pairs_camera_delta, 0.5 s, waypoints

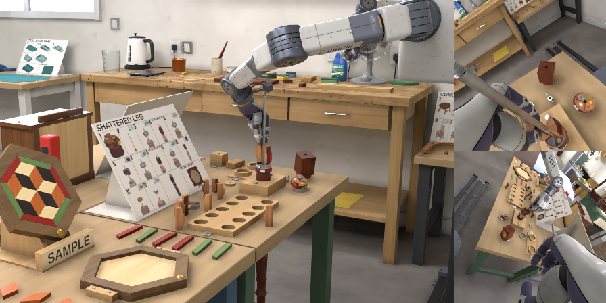R 459 -336 2367, 0 97 23, -72 16 -67, 16, tips 17 25 106, 17 69 108, 7 43 74, -10 40 66, -22 39 60. L 113 -39 2073, 11 99 10, -50 14 -85, 11, tips 15 -31 124, 24 -54 125, 5 -60 125, -10 -42 58, -21 -41 52. Base. Camera 587, 0 -97 -23

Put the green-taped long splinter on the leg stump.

R: position x=+0 y=+0 z=+0 grip=+1 thumb thumb_x=+0 thumb_y=+0 thumb_z=+0 middle middle_x=+0 middle_y=+0 middle_z=+0 ring ring_x=+0 ring_y=+0 ring_z=+0 little little_x=+0 little_y=+0 little_z=+0 | L: position x=+1 y=+4 z=-1 grip=-11 thumb thumb_x=+0 thumb_y=-6 thumb_z=-1 index index_x=-1 index_y=+0 index_z=+0 middle middle_x=+0 middle_y=+6 middle_z=-3 ring ring_x=+0 ring_y=+0 ring_z=-1 little little_x=+0 little_y=-1 little_z=+0
